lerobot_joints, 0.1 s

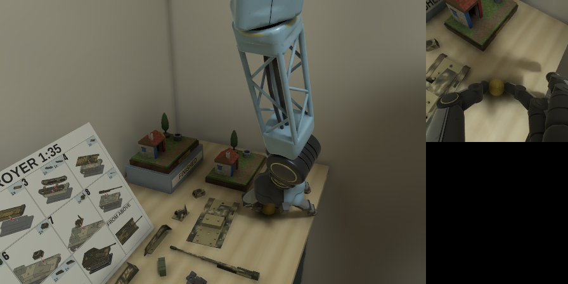R joints -85 83 -21 114 36 -21 141, 420 382 29, 55 -4 -83, -4 -100 2, 27, tips 0 -27 175, 30 106 170, 0 23 176, -30 108 170. Torso joints 821. Camera -302 630 610, 88 -13 -47, -15 -99 -1
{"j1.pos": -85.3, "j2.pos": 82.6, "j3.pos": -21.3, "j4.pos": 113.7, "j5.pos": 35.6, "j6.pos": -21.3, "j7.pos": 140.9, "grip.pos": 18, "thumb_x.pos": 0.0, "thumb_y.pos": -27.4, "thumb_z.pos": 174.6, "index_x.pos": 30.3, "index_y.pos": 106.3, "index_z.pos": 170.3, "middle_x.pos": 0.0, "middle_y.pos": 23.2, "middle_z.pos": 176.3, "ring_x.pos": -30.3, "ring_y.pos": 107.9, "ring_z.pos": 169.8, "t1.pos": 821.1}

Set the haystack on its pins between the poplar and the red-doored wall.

{"j1.pos": -85.3, "j2.pos": 81.1, "j3.pos": -21.5, "j4.pos": 115.0, "j5.pos": 35.5, "j6.pos": -21.4, "j7.pos": 140.4, "grip.pos": 8, "thumb_x.pos": 0.0, "thumb_y.pos": -11.4, "thumb_z.pos": 169.6, "index_x.pos": 30.3, "index_y.pos": 98.3, "index_z.pos": 175.3, "middle_x.pos": 0.0, "middle_y.pos": -1.8, "middle_z.pos": 166.3, "ring_x.pos": -30.3, "ring_y.pos": 99.9, "ring_z.pos": 174.8, "t1.pos": 821.3}
